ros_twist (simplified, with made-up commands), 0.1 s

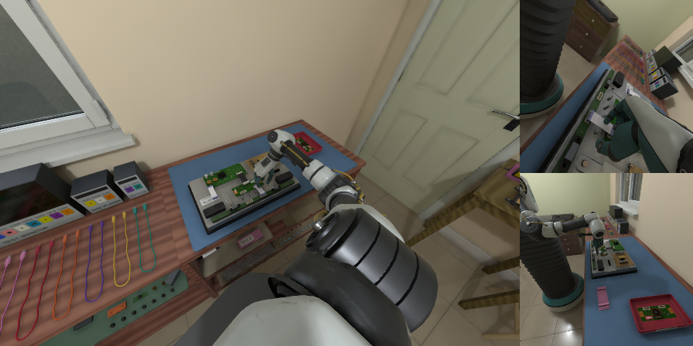R 400 -452 95, 0 0 -100, 26 97 0, 17, tips 14 24 124, 15 69 125, 7 43 74, -10 40 66, -21 40 59. Base. Head -46 46. Camera 51 -64 713, 48 -50 -72, -72 -70 0

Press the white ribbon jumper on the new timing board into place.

twist: {linear: {x: 0.000, y: -0.003, z: -0.036}, angular: {x: 0.00, y: 0.00, z: 0.00}}
gripper: {position: 0.017}
thumb: {thumb_x: 0.000, thumb_y: 0.000, thumb_z: 0.000}
index: {index_x: 0.000, index_y: 0.000, index_z: 0.000}
middle: {middle_x: 0.000, middle_y: 0.000, middle_z: 0.000}
ring: {ring_x: 0.000, ring_y: 0.000, ring_z: 0.000}
little: {little_x: 0.000, little_y: 0.000, little_z: 0.000}
cmd_vel: {linear: {x: 0.000, y: 0.000}, angular: {z: 0.00}}
head: {pan: 0.00, tilt: 0.00}
